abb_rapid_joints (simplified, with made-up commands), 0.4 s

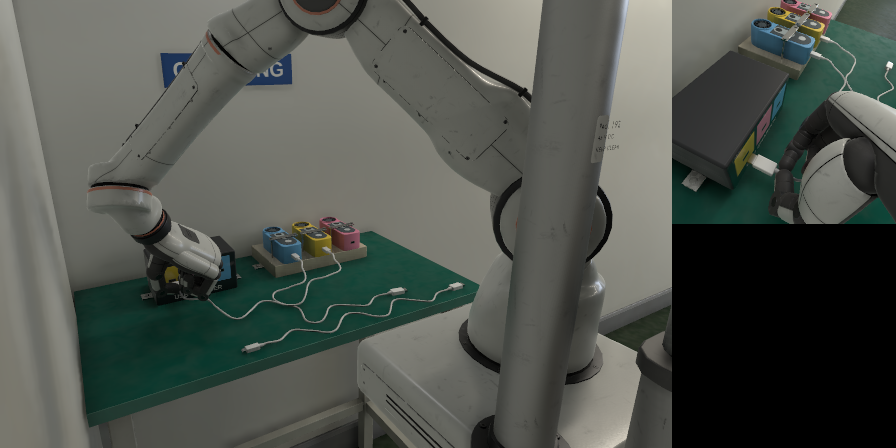R joints -45 40 93 -60 69 146, 599 330 42, 37 18 -91, 9 -98 -16, 0, tips 24 58 154, 26 77 156, 9 63 96, -14 59 86, -30 57 78. Torso joints 472. Base. Camera -277 476 460, 82 -47 -31, -50 -87 -1
MoveAbsJ [-45.0,40.0,93.5,-60.0,69.1,145.6], v10, fine, tool0;
g_MoveTo 0.0;
Set_thumb [24.2,57.7,154.4];
Set_index [26.3,77.0,156.2];
Set_middle [9.4,62.6,96.4];
Set_ring [-14.2,58.7,85.7];
Set_little [-30.2,56.7,77.8];
Set_torso [472.4];
Set_base [0.0,0.0,0.0];

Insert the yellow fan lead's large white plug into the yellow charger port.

MoveAbsJ [-44.4,40.8,91.8,-60.1,69.4,144.5], v30, fine, tool0;
g_MoveTo 0.3;
Set_thumb [24.9,60.5,153.2];
Set_index [26.7,74.8,155.2];
Set_middle [9.4,62.7,96.4];
Set_ring [-14.4,58.6,85.8];
Set_little [-29.4,56.7,77.7];
Set_base [0.1,0.0,0.0];
